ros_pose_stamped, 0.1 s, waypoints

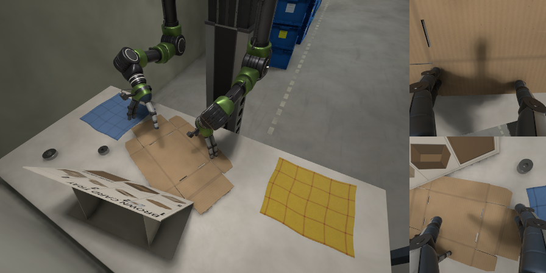R 499 -60 152, 37 13 -92, 3 -99 -13, 126, tips 0 -75 145, 12 73 147, -12 74 147. L 373 160 16, 1 0 -100, -41 -91 -1, 126, tips 0 76 145, 12 -73 147, -12 -73 147. Base. Camera 818 469 693, -54 -37 -76, -55 83 -2
right_pose: {position: {x: 0.4989, y: -0.0603, z: 0.1524}, orientation: {x: -0.979, y: -0.002, z: -0.190, w: 0.068}}
right_gripper: {position: 0.1261}
right_thumb: {thumb_x: 0.0000, thumb_y: -0.0747, thumb_z: 0.1453}
right_index: {index_x: 0.0115, index_y: 0.0733, index_z: 0.1468}
right_middle: {middle_x: -0.0115, middle_y: 0.0740, middle_z: 0.1468}
left_pose: {position: {x: 0.3734, y: 0.1600, z: 0.0163}, orientation: {x: -0.978, y: 0.210, z: -0.006, w: 0.003}}
left_gripper: {position: 0.1261}
left_thumb: {thumb_x: 0.0000, thumb_y: 0.0764, thumb_z: 0.1451}
left_index: {index_x: 0.0115, index_y: -0.0731, index_z: 0.1469}
left_middle: {middle_x: -0.0115, middle_y: -0.0733, middle_z: 0.1467}
base: {forward: 0.0000, left: 0.0000, turn_left: 0.000}

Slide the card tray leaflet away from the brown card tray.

right_pose: {position: {x: 0.4987, y: -0.0599, z: 0.1520}, orientation: {x: -0.980, y: -0.002, z: -0.190, w: 0.066}}
right_thumb: {thumb_x: 0.0000, thumb_y: -0.0748, thumb_z: 0.1453}
right_index: {index_x: 0.0115, index_y: 0.0737, index_z: 0.1467}
right_middle: {middle_x: -0.0115, middle_y: 0.0739, middle_z: 0.1469}
left_pose: {position: {x: 0.3666, y: 0.1666, z: 0.0082}, orientation: {x: -0.975, y: 0.224, z: -0.001, w: 0.001}}
left_gripper: {position: 0.1175}
left_thumb: {thumb_x: 0.0000, thumb_y: 0.0696, thumb_z: 0.1480}
left_index: {index_x: 0.0115, index_y: -0.0719, index_z: 0.1478}
left_middle: {middle_x: -0.0115, middle_y: -0.0712, middle_z: 0.1471}
base: {forward: 0.0000, left: 0.0001, turn_left: 0.000}
